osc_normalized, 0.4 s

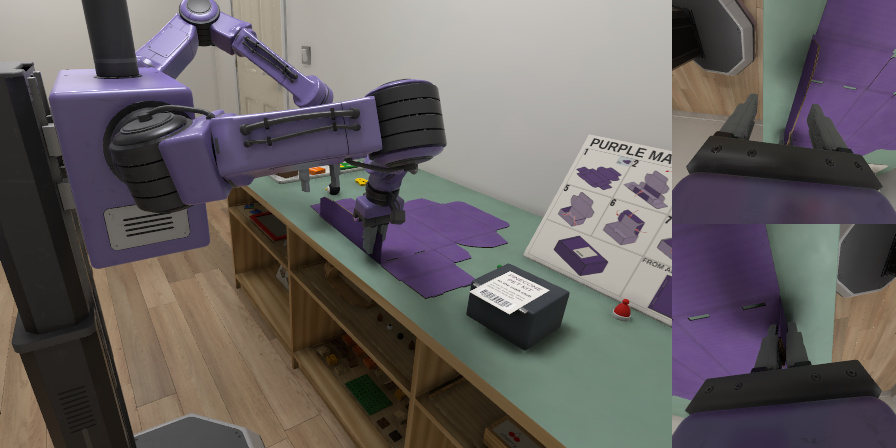R 496 -75 830, 0 18 -98, -100 2 0, 13. L 461 113 921, 0 -18 -98, 100 -1 0, 70. Base. Camera 9 -788 1274, 44 80 -42, 88 -48 1

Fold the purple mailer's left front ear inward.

[0.000, 0.000, 0.000, 0.000, 0.000, 0.000, 0.82, -0.096, 0.193, -0.349, 0.000, 0.000, 0.000, -0.50, 0.000, 0.000, 0.000]
